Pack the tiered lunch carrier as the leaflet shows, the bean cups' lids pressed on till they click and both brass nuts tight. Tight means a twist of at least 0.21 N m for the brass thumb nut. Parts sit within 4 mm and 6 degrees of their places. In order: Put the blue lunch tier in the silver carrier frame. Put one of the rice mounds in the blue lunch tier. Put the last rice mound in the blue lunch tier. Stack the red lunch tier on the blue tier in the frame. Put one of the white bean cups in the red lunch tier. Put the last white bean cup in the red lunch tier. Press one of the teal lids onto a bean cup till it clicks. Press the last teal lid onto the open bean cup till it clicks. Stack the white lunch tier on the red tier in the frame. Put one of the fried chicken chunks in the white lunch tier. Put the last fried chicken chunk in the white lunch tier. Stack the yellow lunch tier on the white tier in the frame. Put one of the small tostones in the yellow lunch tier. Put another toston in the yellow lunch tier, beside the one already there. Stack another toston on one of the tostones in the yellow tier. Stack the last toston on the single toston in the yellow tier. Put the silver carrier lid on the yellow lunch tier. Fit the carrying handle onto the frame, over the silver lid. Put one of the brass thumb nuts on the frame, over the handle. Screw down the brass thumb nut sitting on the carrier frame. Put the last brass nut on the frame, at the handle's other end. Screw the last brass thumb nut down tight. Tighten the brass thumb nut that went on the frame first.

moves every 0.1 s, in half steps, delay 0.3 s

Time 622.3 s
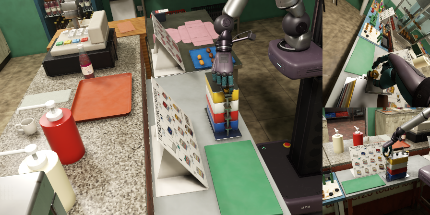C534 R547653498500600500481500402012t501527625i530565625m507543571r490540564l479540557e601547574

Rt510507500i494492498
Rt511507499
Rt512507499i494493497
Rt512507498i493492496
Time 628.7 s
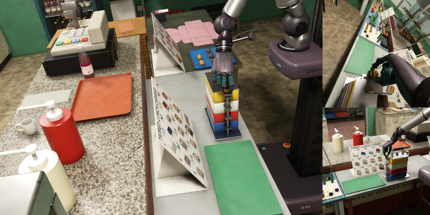C534 R547653498500600500481500402003t502533624i529558625m507543571r490540564l479540557e601547574

Rt513511497i494490497
Rt511512497i495489497
Rt509513496
Rt504498500i498502500
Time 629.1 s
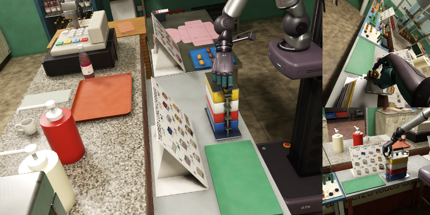C534 R547653498500600500481500402009t508529624i522563625m507543571r490540564l479540557e601547574

Rt502495500i499505500
Rt500494500
Rt493496500i505502500
Rt486501500i512498500
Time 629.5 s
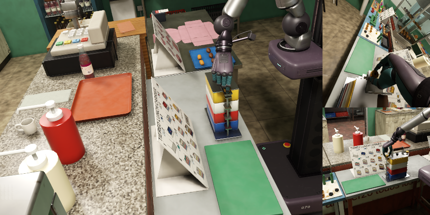C534 R547653498500600500481500402011t517528624i515565626m507543571r490540564l479540557e600547574

Rt483507500i516494500
Rt487509499i512492499
Rt496510500i504491499
Rt505511500i496489498
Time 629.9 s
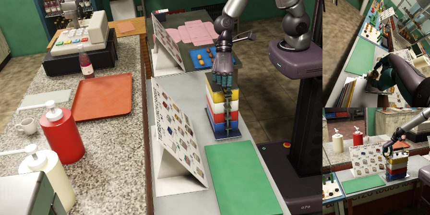C534 R547653498500600500481500402018t510523624i521569626m507543571r490540564l479540557e601547574

Rt510512499i493488497
Rt511507499i494491497
hold
Rt511507499i494492497
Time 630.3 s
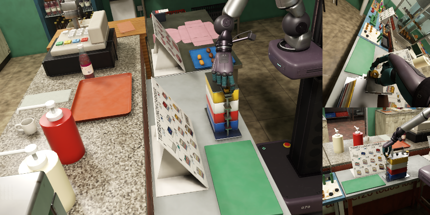C534 R547653498500600500481500402002t500533625i531558625m507543571r490540564l479540557e601547574

Rt511507498i493493496
Rt512508497i492493496
Rt513509497i493492496
Rt513511496i494490496
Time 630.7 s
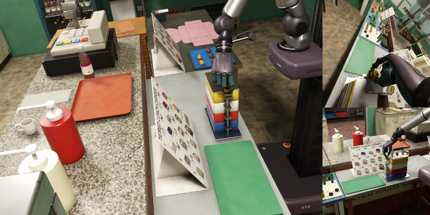C534 R547653498500600500481500402004t503532624i528559625m507543571r490540564l479540557e600547574

Ri495489496
Rt508513496
Rt502499500i497501500
Rt500496500i498504500
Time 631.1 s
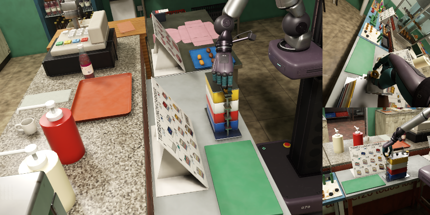C534 R548653498500600500481500402011t512528624i520563625m507543571r490540564l479540557e600547574

Rt499494500i499505500
Rt496496500i503503500
Rt489500500i510500500
Rt483505500i515495500
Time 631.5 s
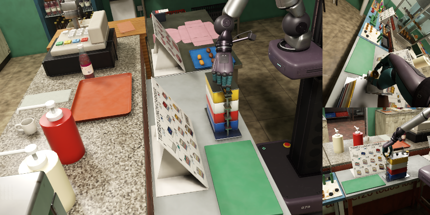C534 R547653498500600500481500402014t518526624i515566625m507543571r490540564l479540557e601547574

Rt484508500i515492500
Rt492509500i507492500
Rt502511499i499490498
Rt509512499i493488497
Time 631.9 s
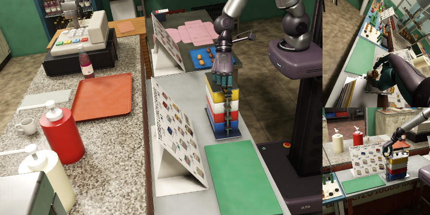C534 R547653498500600500481500402016t507524624i525568625m507543571r490540564l479540557e601547574

Rt510511498i493488496
Rt510507500i494492498
Rt511506499i494493497
Rt512506499i494493497
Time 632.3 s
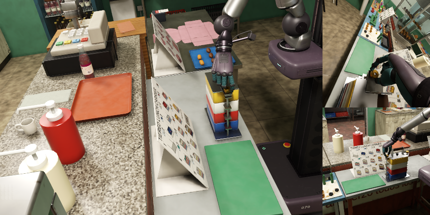C534 R547653499500600500481500402001t500534624i530557624m507543571r490540564l479540557e601547574

Rt512508498i493493496
Rt513509497i493492496
Rt512510497i493491496
Rt512511496i495490496
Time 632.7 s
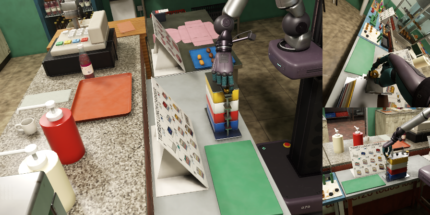C534 R547653498500600500481500402005t503531624i527559625m507543571r490540564l479540557e601547574

Rt510512496i497489496
Ri499489497
Rt503497500i498503500
Rt501494500i498506500
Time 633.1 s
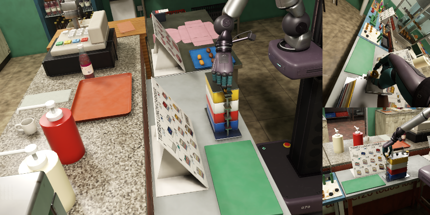C534 R547653498500600500481500402010t512528624i518563625m507543571r490540564l479540557e600547574

Rt499494500i500505500
R501500501t492497500i506502500
Rt485503500i513497500
Rt483507500i515493500
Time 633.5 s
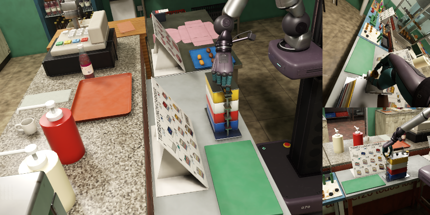C534 R547653498500600500481500402014t517526624i515567625m507543571r490540564l479540557e601547574

Rt489509500i511492500
Rt498510500i502491499
Rt507512499i496489497
Rt510512498i493487496
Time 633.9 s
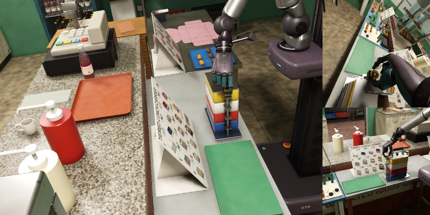C534 R547653498500600500481500402014t503525624i528566625m507543571r490540564l479540557e600547574

Rt511507500i495492498
Rt510506500i494493498
Rt511506499i494493497
Rt511507498i493493497
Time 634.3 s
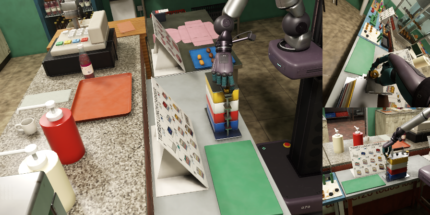C534 R547653498500600500481500402001t501535624i530557624m507543571r490540564l479540557e600547574

Rt512508497i493493496
Rt513509497i493492496
Rt513511496i494491496
Rt511512496i495490496
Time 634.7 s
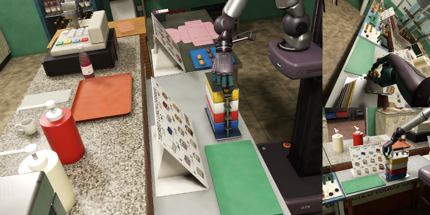C534 R547653498500600500481500402005t504531624i526559625m507543571r490540564l479540557e600547574

Rt509513496i498489497
Rt504498500i498502500
Rt502495500i499505500
Ri499505500
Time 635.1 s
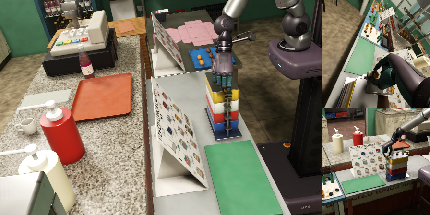C534 R547653498500600500481500402011t513528624i517564625m507543571r490540564l479540557e600547574

Rt495496500i504503500
Rt488501500i511499500
Rt483505500i516495500
Rt485508500i514492500
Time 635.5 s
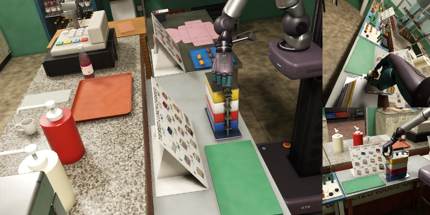C534 R547653498500600500481500402017t517524624i515568625m507543571r490540564l479540557e600547574

Rt494509500i506491500
Rt503511499i497489498
Rt509513499i492488497
Rt511508500
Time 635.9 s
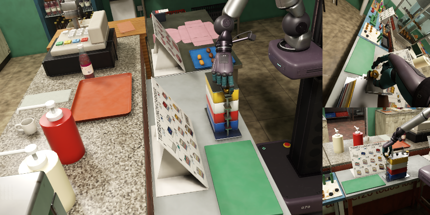C534 R547653498500600500481500402012t500527624i531565625m507543571r490540564l479540557e600547574

hold
Rt511507499i495492497
Rt512507498i494493496
Rt513507497i493493496
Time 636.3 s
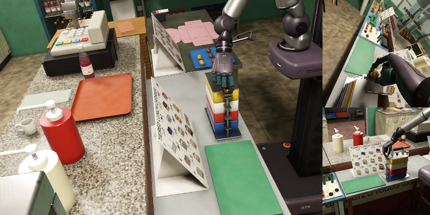C534 R547653498500600500481500402002t501534624i529558625m507543571r490540564l479540557e600547574

Rt513508497i492492496
Rt513510496i493491496
Rt511512496i494490496
Rt510513496
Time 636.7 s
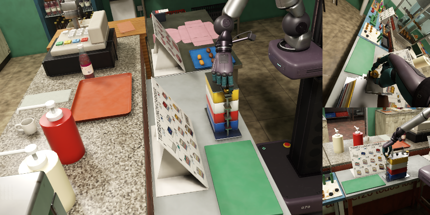C534 R547653498500600500481500402007t505530624i526561625m507543571r490540564l479540557e600547574

Rt504499500i497501500
Rt503497500i499503500
Rt501495500i499505500
Rt498496500i502504500
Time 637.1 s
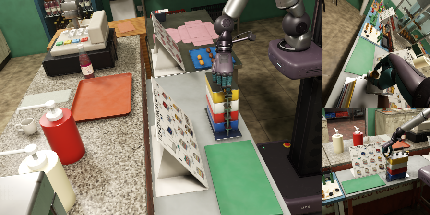C534 R547653498500600500481500402011t515528624i516564625m507543571r490540564l479540557e600547574

Rt491498500i508501500
Rt484504500i514496500
Rt483508500i515492500
Rt490509500i509492500
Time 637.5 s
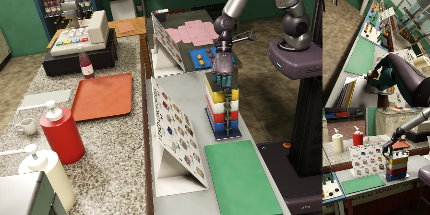C534 R547653498500600500481500402018t517523624i515569625m507543571r490540564l479540557e600547574

Rt500510500i500491499
Rt508512499i494488497
Rt510512498i492488496
Rt511507499i495492497
